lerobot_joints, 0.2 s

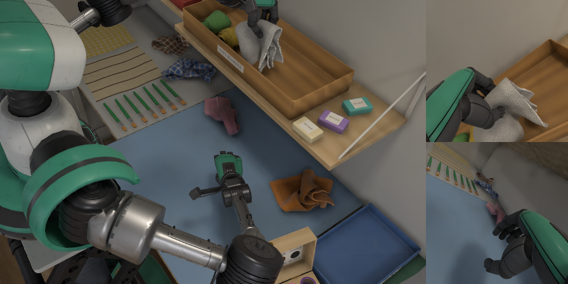R joints 75 54 -113 107 59 3 8, 423 -52 109, 19 36 -91, 43 80 41, 44, tips 15 17 124, 21 76 126, 4 77 126, -13 77 122, -27 79 110. L joints 100 18 -69 84 52 -90 57, 584 5 512, 21 0 -98, -98 2 -21, 8, tips 14 -37 123, 21 -59 125, 4 -60 125, -12 -54 122, -27 -56 109. Torso joints 350. Base. Camera -26 -653 1092, 38 55 -75, 83 -56 1
{"right_j1.pos": 74.8, "right_j2.pos": 54.3, "right_j3.pos": -113.3, "right_j4.pos": 107.2, "right_j5.pos": 58.6, "right_j6.pos": 2.5, "right_j7.pos": 8.0, "right_grip.pos": 46, "right_thumb_x.pos": 14.7, "right_thumb_y.pos": 17.4, "right_thumb_z.pos": 124.4, "right_index_x.pos": 21.1, "right_index_y.pos": 76.4, "right_index_z.pos": 125.6, "right_middle_x.pos": 4.3, "right_middle_y.pos": 76.7, "right_middle_z.pos": 125.7, "right_ring_x.pos": -13.0, "right_ring_y.pos": 77.0, "right_ring_z.pos": 122.0, "right_little_x.pos": -27.3, "right_little_y.pos": 79.0, "right_little_z.pos": 109.7, "left_j1.pos": 100.4, "left_j2.pos": 18.4, "left_j3.pos": -69.4, "left_j4.pos": 83.5, "left_j5.pos": 51.9, "left_j6.pos": -89.8, "left_j7.pos": 57.2, "left_grip.pos": 8, "left_thumb_x.pos": 13.7, "left_thumb_y.pos": -37.2, "left_thumb_z.pos": 123.1, "left_index_x.pos": 21.4, "left_index_y.pos": -59.0, "left_index_z.pos": 125.2, "left_middle_x.pos": 3.9, "left_middle_y.pos": -60.5, "left_middle_z.pos": 125.3, "left_ring_x.pos": -12.1, "left_ring_y.pos": -54.4, "left_ring_z.pos": 121.7, "left_little_x.pos": -27.3, "left_little_y.pos": -56.3, "left_little_z.pos": 109.5, "t1.pos": 350.1, "forward.pos": 0.0, "left.pos": 0.0, "turn_left.pos": 0.0}

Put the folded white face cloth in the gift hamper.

{"right_j1.pos": 74.8, "right_j2.pos": 54.3, "right_j3.pos": -113.3, "right_j4.pos": 107.2, "right_j5.pos": 58.6, "right_j6.pos": 2.6, "right_j7.pos": 8.0, "right_grip.pos": 46, "right_thumb_x.pos": 14.9, "right_thumb_y.pos": 17.6, "right_thumb_z.pos": 124.4, "right_index_x.pos": 21.1, "right_index_y.pos": 76.4, "right_index_z.pos": 125.6, "right_middle_x.pos": 4.4, "right_middle_y.pos": 76.7, "right_middle_z.pos": 125.7, "right_ring_x.pos": -13.0, "right_ring_y.pos": 77.1, "right_ring_z.pos": 122.0, "right_little_x.pos": -27.3, "right_little_y.pos": 79.1, "right_little_z.pos": 109.6, "left_j1.pos": 100.2, "left_j2.pos": 19.1, "left_j3.pos": -67.2, "left_j4.pos": 80.1, "left_j5.pos": 58.3, "left_j6.pos": -94.2, "left_j7.pos": 52.8, "left_grip.pos": 0, "left_thumb_x.pos": 16.7, "left_thumb_y.pos": -53.8, "left_thumb_z.pos": 116.8, "left_index_x.pos": 20.6, "left_index_y.pos": -48.5, "left_index_z.pos": 121.5, "left_middle_x.pos": 4.1, "left_middle_y.pos": -55.1, "left_middle_z.pos": 123.2, "left_ring_x.pos": -12.5, "left_ring_y.pos": -54.7, "left_ring_z.pos": 121.4, "left_little_x.pos": -27.2, "left_little_y.pos": -56.7, "left_little_z.pos": 109.5, "t1.pos": 350.1, "forward.pos": 0.0, "left.pos": 0.0, "turn_left.pos": 0.0}
